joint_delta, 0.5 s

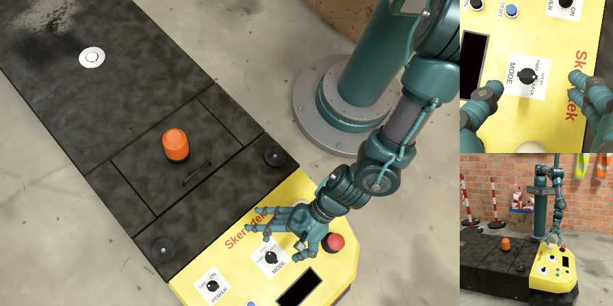R joints -72 90 70 17 -10 101, 336 668 421, 42 37 -83, 82 -55 17, 69, tips 0 -45 145, 35 97 134, 12 41 147, -12 43 147, -35 99 132. Camera 482 829 1350, 0 -40 -92, -100 -6 3

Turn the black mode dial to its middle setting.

R519416647460425489532t500484500i500505495m500516500r500514500l500503498
